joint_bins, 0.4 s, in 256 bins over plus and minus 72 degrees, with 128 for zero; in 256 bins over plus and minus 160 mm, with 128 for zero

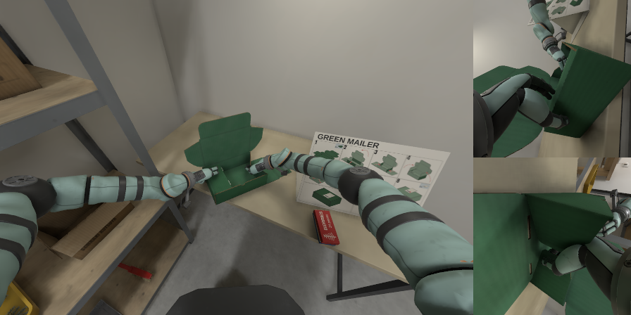R joints 71 32 -89 44 -29 40 7, 648 -97 25, 74 27 -62, -45 88 -16, 0, tips 18 35 102, 18 45 105, 3 39 104. L joints 71 51 -95 94 -31 -23 98, 562 87 72, 58 -15 -80, -34 85 -40, 48, tips 13 -7 105, 17 -70 105, 4 -67 106. Torso joints 263. Base. Head -3 39. Camera 130 -2 613, 71 -4 -71, -5 -100 1

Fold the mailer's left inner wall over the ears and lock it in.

135 126 119 125 126 132 141 0 128 128 128 128 128 128 128 128 128 154 114 94 121 163 118 118 129 128 121 128 128 128 128 128 130 127 128 128 128 128 128 128
